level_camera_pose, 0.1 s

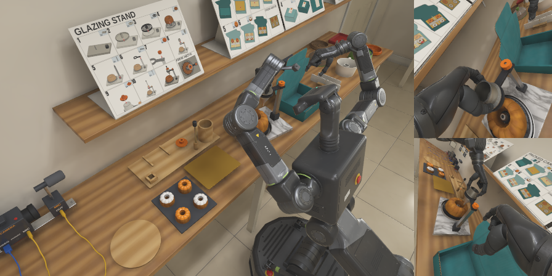R 526 697 1200, -34 94 -2, -94 -34 -8, 46, tips 14 5 124, 15 88 125, 7 44 74, -10 40 66, -21 39 60. L 277 725 1110, 1 99 11, 0 11 -99, 51, tips 16 -11 124, 24 -78 125, 6 -77 125, -10 -43 56, -22 -41 51. Base. Camera 987, 0 69 72, 100 0 0
R631674550466594498406466492046t500500500i500500500m500500500r500500500l500500500 L569681527501599511500511401051t500500500i500500500m500500500r500500500l500500500 B500500500

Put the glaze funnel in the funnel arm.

R631674550466594498406466493046i500501500r500500499 L569683528501599511500511401036t501475496i499513498m500511497
